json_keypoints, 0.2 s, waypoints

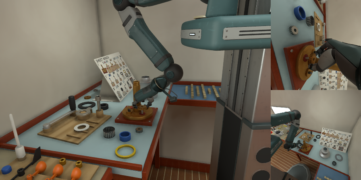R 295 -162 72, 7 -59 -81, 99 12 0, 24, tips 15 20 124, 15 73 126, 7 45 63. Base. Camera 323 646 408, 0 -95 -30, -100 1 -4
{"arm": {"points": [286.7, -91.6, 169.2, 273.1, -164.4, 72.3, 316.9, -159.2, 72.2], "thumb": [14.8, 19.7, 124.2], "index": [15.0, 73.0, 125.5], "middle": [6.6, 44.7, 62.9]}, "base": [0.0, 0.0, 0.000]}

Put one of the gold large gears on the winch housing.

{"arm": {"points": [286.6, -91.5, 168.3, 280.6, -163.5, 71.4, 309.8, -160.0, 71.4], "thumb": [15.0, 30.0, 122.7], "index": [16.0, 62.8, 123.6], "middle": [6.6, 44.7, 63.1]}, "base": [0.2, 0.0, 0.000]}
